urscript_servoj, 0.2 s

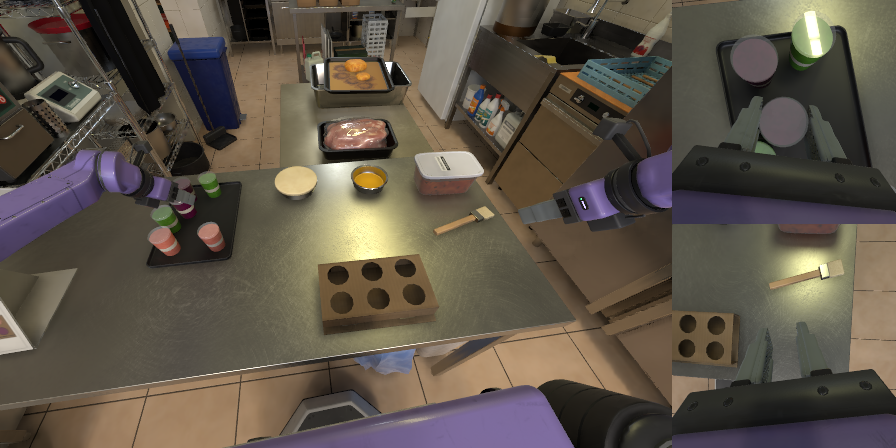R joints 110 114 102 133 66 106 -23, 368 -419 233, 49 9 -87, 17 -98 0, 30. L joints 103 51 65 75 89 55 -17, 690 327 76, 48 -20 -85, -38 -93 0, 49. Torso joints 744. Base. Head -10 51. Camera 126 -12 575, 62 -11 -78, -17 -99 0
servoj([1.9129, 1.9951, 1.7796, 2.3288, 1.1549, 1.8472, -0.3977]) # right
rq_move(173) # right
servoj([1.8027, 0.8939, 1.1400, 1.3020, 1.5493, 0.9579, -0.2949]) # left
rq_move(121) # left
set_torso([0.744])
set_base([0.000, 0.000, 0.0000])
set_head([-0.1668, 0.8863])

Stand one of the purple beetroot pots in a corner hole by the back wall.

servoj([1.9134, 1.9977, 1.7798, 2.3296, 1.1557, 1.8471, -0.3993]) # right
servoj([1.9262, 0.9068, 1.1469, 1.3276, 1.5405, 1.0890, -0.3314]) # left
rq_move(135) # left
set_base([0.000, 0.000, 0.0004])
